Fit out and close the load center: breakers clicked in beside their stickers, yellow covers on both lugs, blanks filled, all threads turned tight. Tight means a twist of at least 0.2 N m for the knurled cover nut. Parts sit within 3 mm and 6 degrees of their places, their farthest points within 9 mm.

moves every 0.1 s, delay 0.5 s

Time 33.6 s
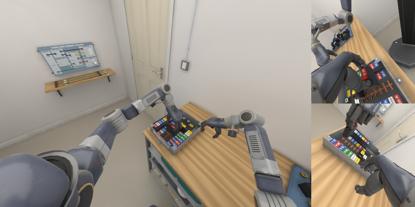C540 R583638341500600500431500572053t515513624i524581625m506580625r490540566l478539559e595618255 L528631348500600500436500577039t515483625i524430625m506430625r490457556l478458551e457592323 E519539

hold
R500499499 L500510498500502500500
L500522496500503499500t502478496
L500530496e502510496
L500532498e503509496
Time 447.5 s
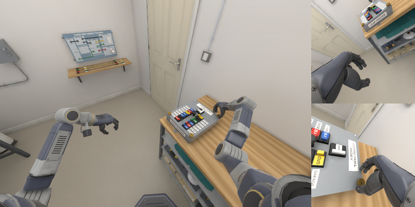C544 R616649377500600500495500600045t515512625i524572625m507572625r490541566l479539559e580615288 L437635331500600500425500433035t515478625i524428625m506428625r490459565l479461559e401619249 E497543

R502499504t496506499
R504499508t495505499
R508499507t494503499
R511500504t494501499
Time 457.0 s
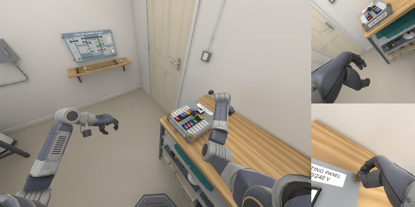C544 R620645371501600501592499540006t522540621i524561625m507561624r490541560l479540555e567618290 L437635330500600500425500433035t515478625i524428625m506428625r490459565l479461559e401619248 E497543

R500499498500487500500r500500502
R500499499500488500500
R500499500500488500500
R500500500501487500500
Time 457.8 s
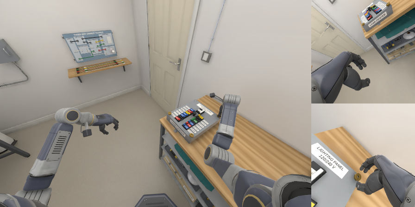C544 R620644371500600500570500572037t515521624i524572625m506573625r490540566l479539559e570620286 L437635331500600500425500433035t515478625i524428625m506428625r490459565l479461559e401619249 E497543

R500499499500487500500
R500499499500487500500
R500499499500488501500
R500499499500488501500
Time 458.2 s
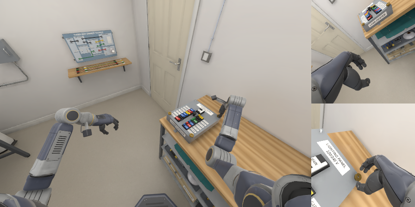C544 R620644371500600500555500584037t515521624i524573625m506573625r490540566l479539559e571621285 L437635331500600500425500433035t515478625i524428625m506428625r490459565l479461559e401619249 E497543

R500499499501487500500
R500500499501487500500
R500500499500488500500
R500499499500488500500
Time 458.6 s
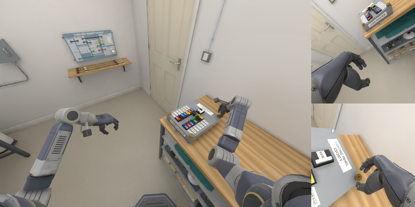C544 R620644371500600500538500593037t515521624i524573625m506573625r490540566l479539559e574620285 L437635331500600500425500433035t515478625i524428625m506428625r490459565l479461559e401619249 E497543

R500499499500487500500
R500500499500487500500
R499502499500488500500
R500505499500490500500
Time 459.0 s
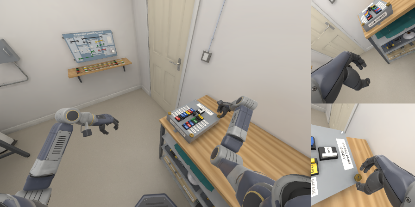C544 R620644371500600500519500598037t515521624i524573625m506573625r490540566l479539559e576619285 L437635331500600500425500433035t515478625i524428625m506428625r490459565l479461559e401619249 E497543

R500511499
R499515499
R499510499
hold
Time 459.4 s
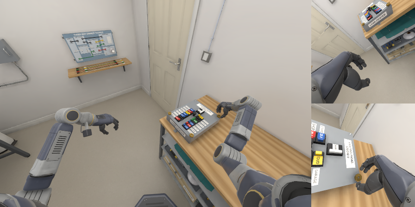C544 R620644371500600500500500600037t515521624i524573625m506573625r490540566l479539559e579617286 L437635331500600500425500433035t515478625i524428625m506428625r490459565l479461559e401619249 E497543

hold
hold
R500499499500499500500
Rt500505500i500496500m500495500
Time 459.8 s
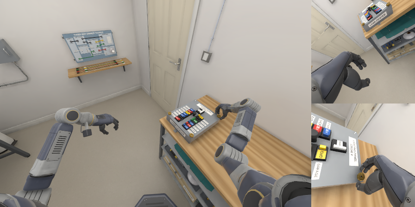C544 R620650371500600500496500600037t515521624i524572625m506573625r490540566l479539559e580618285 L437635331500600500425500433035t515478625i524428625m506428625r490459565l479461559e401619249 E497543

hold
Ri500496500m500495500
Rt500504500i500496500m500495500
Rt500503500i500496500m500495500
Rt500504500i500496500m500495500
Rt500504500i500495500m500495500
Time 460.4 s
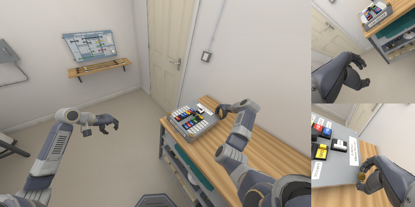C544 R620649371500600500495500600033t515523624i524571625m506571625r490540566l479539559e580617286 L437635331500600500425500433035t515478625i524428625m506428625r490459565l479461559e401619249 E497543

Rt500504500i500496500m500500499
Rt500499500i500495500m500500499
Rt500506498i499498499m500495498
Rt501518494i498492497m500488496r500500498l500501498
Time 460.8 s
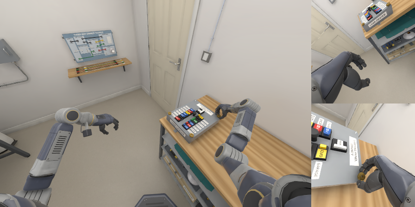C544 R620649371500600500495500600023t515527624i524566625m506565626r490540566l479539559e580617286 L437635331500600500425500433035t515478625i524428625m506428625r490459565l479461559e401619249 E497543

Rt502526491i498489496m499486495r500500497l501500497
hold
Rr500500497l501501497
Rr499500497l501500497
hold
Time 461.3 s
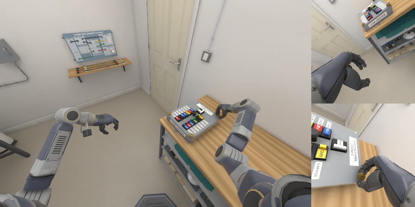C544 R620649371500600500495500600018t515529624i524562625m506563625r490540565l479539559e580617286 L437635331500600500425500433035t515478625i524428625m506428625r490459565l479461559e401619248 E497543

Rr500500497l500500498
hold
R499499499500504500500
R499499499500509500500r500501498l500501498
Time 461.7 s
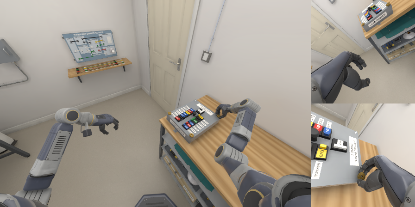C544 R620649371500600500495500600016t516531624i524561625m505562625r490540561l479540555e580617286 L437635331500600500425500433035t515478625i524428625m506428625r490459565l479461559e401619249 E497543

R500499499501513500500
R500499499501515500500
R500499499500515500500r499501499l500501499
R500499500500514500500t506526490i497488495m500486494
R501499499500515500500t508529488i497487495m500484493
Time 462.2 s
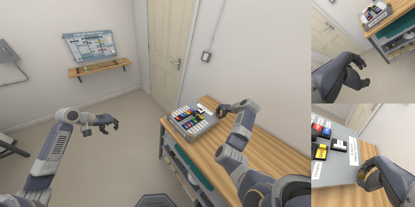C544 R620649371500600500499500600016t515531624i524561625m505562625r491540559l479540553e579618285 L437635331500600500425500433035t515478625i524428625m506428625r490459565l479461559e401619249 E497543

R501499499500515500500t509533486i497486494m500483492r500501499
R501499499500512500500t511532486m500482492
Rr500501499
Rt514533486i496487495
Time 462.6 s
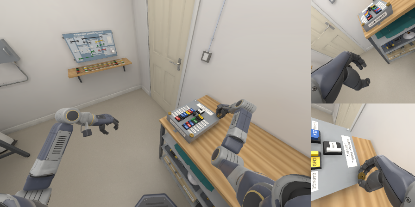C544 R620649371500600500520500598015t511531624i525560625m505563625r490541557l478541551e575621284 L437635331500600500425500433035t515478625i524428625m506428625r490459565l479461559e401619249 E497543

hold
hold
R501499499500508500500t515533485i496486494m498481491
R501499498500516500500
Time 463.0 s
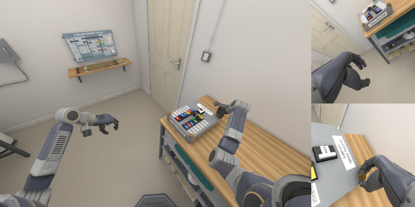C544 R619649371500600500538500593014t509531623i525559624m507563626r490542556l478541551e573622283 L437635331500600500425500433035t515478625i524428625m506428625r490459565l479461559e401619248 E497543

R500499499500519500500
R499499499499520500500t515533484i497484493
R499499499500520500500
R499499499500518500500t518533485
R499499499500512500500
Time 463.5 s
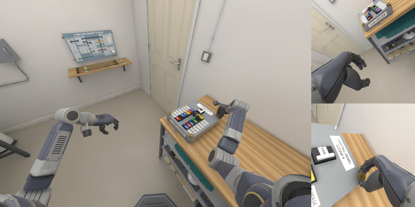C544 R620649371500600501545500589015t510531624i524561625m508562625r490543556l478541551e572622283 L437635331500600500425500433035t515478625i524428625m506428625r490459565l479461559e401619249 E497543

Rt520533484i495483493
hold
Rt521533484i495482493m497485492
R495498502500501500500m498492496
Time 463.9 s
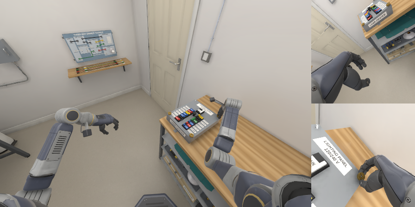C544 R620650371500600501568500573014t508532623i525560624m509562625r490543556l478541551e569622285 L437635330500600500425500433035t515478625i524428625m506428625r490459565l479461559e401619248 E497543

R494498505500506500500i498480492m499498499
R494498507500512500500t514530486m500500501
R494498507501516500500
R494498507501517500500
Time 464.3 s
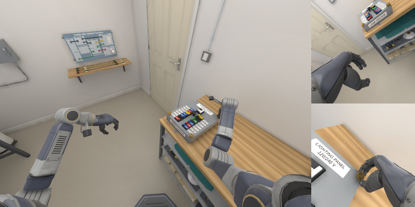C544 R621650371500600500573500568011t513533623i522562625m507554623r490543556l478541551e568622285 L436635331500600500425500433035t515478625i524428625m506428625r490459565l479461559e401619249 E497543

R495498506501516501500t518530485i498480492m500498498
R495498507501516501500t508529487i499483494m500499499
R495498507501516500500t509532486i498479493m500495498
R495498507501515500500
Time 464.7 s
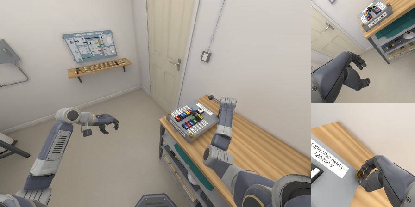C544 R621650371501600499582500558006t512534623i522563625m505547619r490543556l478541551e567621288 L436635331500600500425500433035t515478625i524428625m506428625r490459565l479461559e401619250 E497543

R494498507501509500500
Rt513524489i497480493m500493498
Rt514524489m500491496
Rt514524489
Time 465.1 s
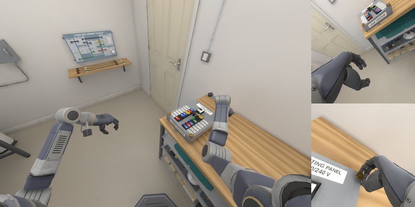C544 R621650371500600499593500536003t507537621i523562625m505548619r490543556l478541551e566617292 L436635331500600500425500433035t515478625i524428625m506428625r490459565l479461559e401619250 E497543

R492498506t512518491
R491492505500494501500t510506498i498491496m496494496r500499502l500499501
R490485504500490501500t509486505i500506499m497506499r500499503l501498506
R491484502500488501500t507471507i501516500m498515500r500498508l501498505
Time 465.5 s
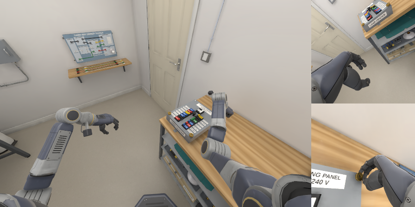C544 R621650371501600500597499524000t504544620i523559626m507550622r490543556l478541551e566616293 L436635331500600500425500433035t515478625i524428625m506428625r490459565l479461559e401619250 E497543

R496489498500487500500t506470506i501520502m500514499r500499505l500499504
R500494497500487500500t501480503m500512501l500500502
R501498498500488500500i500505501r500500502l500500502
R502500499500488501500r500500502
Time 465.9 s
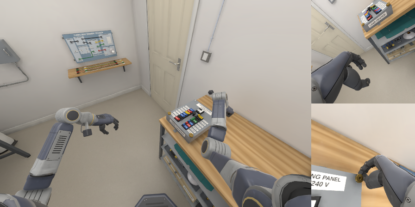C544 R620648372501600500596499528000t507552617i523555624m508557625r490542557l478541551e565616293 L436635331500600500425500433035t515478625i524428625m506428625r490459565l479461559e400619249 E497543

R501500499500487501500r500500502l500500502
R500500499501487500500r500500502
R499500498500488500500
R500499498500488500500l501500501
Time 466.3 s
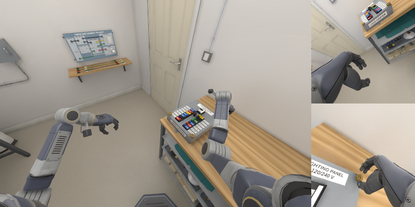C544 R620644372501600500589500545035t515523624i524572625m507572625r490541563l478539557e567618290 L437635330500600500425500433035t515478625i524428625m506428625r490459565l479461559e402619249 E497543

R500499499500488500500
R500499499500488500500
R500499499501488500500
R500500498501487500500
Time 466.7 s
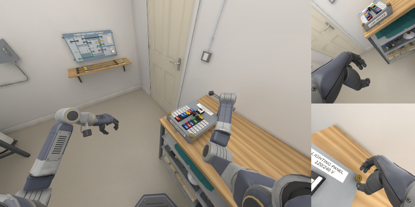C544 R620644372500600500579500561037t515521624i524573626m507573625r490541565l478539559e568619288 L437635331500600500425500433035t515478625i524428625m506428625r490459565l479461559e401619248 E497543

R500500498500487500500
R500499499500488500500
R500499499500488500500
R500499499500488501500
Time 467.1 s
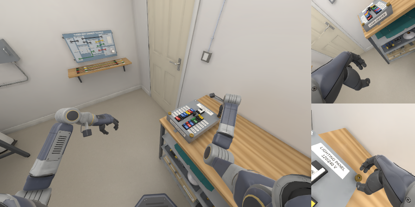C544 R620644372500600500566500575037t515521624i524573626m507573625r490541566l479539560e569620286 L437635331500600500425500433035t515478625i524428625m506428625r490459565l479461559e401619249 E497543

R500499499500488501500
R500499498500488500500
R500500498500488500500
R500500499500488500500
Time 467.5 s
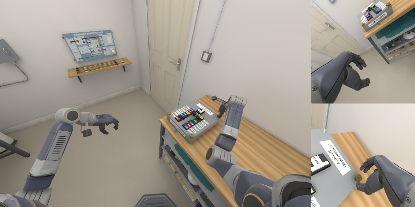C544 R619644372500600500551500586037t515521624i524573626m507573625r490541566l479539560e571621286 L437635331500600500425500433035t515478625i524428625m506428625r490459565l479461559e401619249 E497543

R500499499500488500500
R500499499501487500500
R500499498501487500500
R500499498500488500500
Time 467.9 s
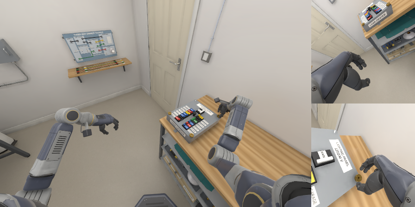C544 R620644371500600500534500594037t515521624i524573626m507573625r490541566l479539560e574620285 L437635331500600500425500433035t515478625i524428625m506428625r490459565l479461559e401619249 E497543

R500500499500488500500
R499503499500489500500
R499506499500491500500
R500511498500495500500
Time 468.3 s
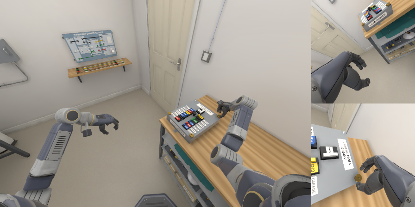C544 R619644371500600500515500599037t515521624i524573626m507573625r490541566l479539560e577618286 L437635331500600500425500433035t515478625i524428625m506428625r490459565l479461559e401619249 E497543

R500514498500498501500
R500509499
R500502499
hold
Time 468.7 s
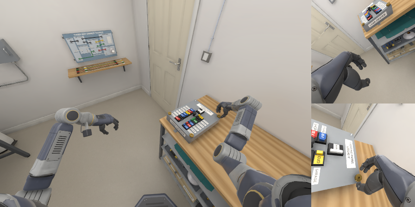C544 R619645371500600500498500600037t515521624i524573626m507573625r490541566l479539560e579617286 L437635331500600500425500433035t515478625i524428625m506428625r490459565l479461559e401619249 E497543

hold
Rt500503500i500495499m500496500
Rt500504500i500494499m500495500
Ri500494500
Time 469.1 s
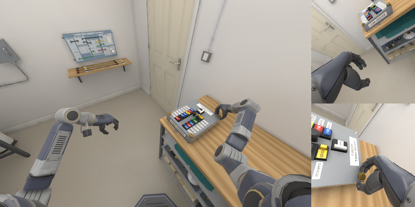C544 R619649371500600500495500600037t515521624i524573626m507573625r490541566l479539560e579617286 L437635331500600500425500433035t515478625i524428625m506428625r490459565l479461559e401619249 E497543

Rt500503500i500496500m500495500
Rt500503500i500496500m500495500
Rt500503500i500495500m500495500
Rt500503500m499500500
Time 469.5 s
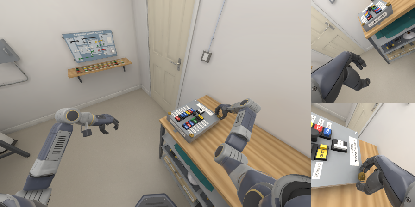C544 R619649371500600500495500600033t515522624i524571625m507571625r490541566l479539560e579617286 L437635331500600500425500433035t515478625i524428625m506428625r490459565l479461559e401619249 E497543

Rt500504500i500496500
Ri500495500m500501500
Rt500499500i500499500m500499500
Rt501509497i499495498m500494498r500500499l500500499
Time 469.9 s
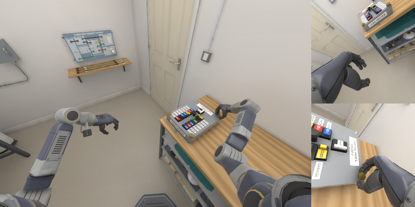C544 R619649371500600500495500600024t515526624i524565625m507566625r490541566l479539560e579617286 L437635331500600500425500433035t515478625i524428625m506428625r490459565l479461559e401619249 E497543

Rt502521493i497490496m499489496r500500497l500500497
Rt503530488i497485494m499485493
Rt502522492i498489496m500489495r500500497
Ri498488496r500500497l501501498
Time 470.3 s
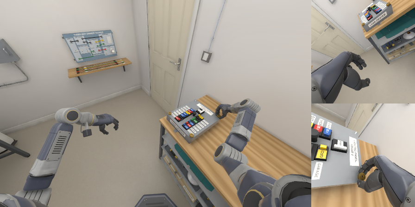C544 R619649371500600500495500600019t515529624i524561626m506565625r490541566l479539559e579617286 L437635331500600500425500433035t515478625i524428625m506428625r490459565l479461559e401619249 E497543

Rm500488496l501501498
Rr500500497l501501498
Rr500500497l500500498
R500499499500501499500
R500499499500506499500m500488495r500501497l500500498
R500499499500512500500
